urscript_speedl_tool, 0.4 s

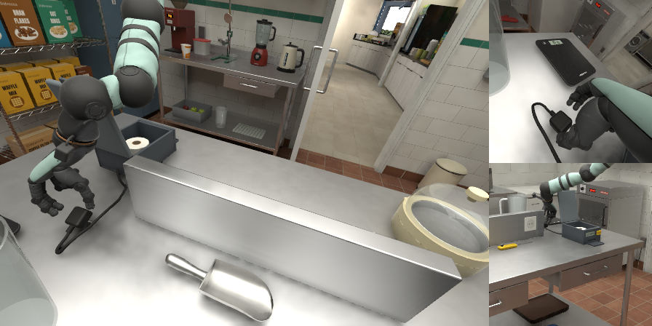R -318 381 329, 20 98 -8, -98 19 -10, 54, tips 15 12 124, 24 81 125, 5 81 125, -11 40 66, -27 38 60. Base. Camera 441, 7 57 82, 99 -12 0

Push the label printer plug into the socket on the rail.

speedl(in_tool([0.001, 0.000, 0.058, -0.01, 0.00, 0.00]), a=5)
rq_move(111)
set_thumb([0.000, 0.000, 0.000])
set_index([0.000, 0.000, 0.000])
set_middle([0.000, 0.000, 0.000])
set_ring([0.000, 0.000, 0.000])
set_little([0.000, 0.000, 0.000])
set_base([0.000, 0.000, 0.000])
